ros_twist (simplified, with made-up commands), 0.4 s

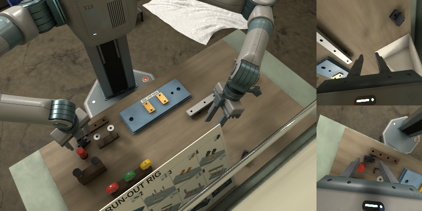R 473 -292 81, -15 -7 -99, -41 91 0, 74. L 661 179 93, 6 -37 -93, 97 -20 14, 46. Base. Camera 959 -162 977, -46 20 -87, 45 89 -4

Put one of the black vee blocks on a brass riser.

right_twist: {linear: {x: 0.000, y: 0.001, z: 0.000}, angular: {x: 0.00, y: 0.00, z: 0.00}}
right_gripper: {position: 0.074}
left_twist: {linear: {x: 0.134, y: 0.058, z: 0.003}, angular: {x: -0.21, y: 0.10, z: 0.69}}
left_gripper: {position: 0.046}
cmd_vel: {linear: {x: 0.000, y: 0.000}, angular: {z: 0.000}}
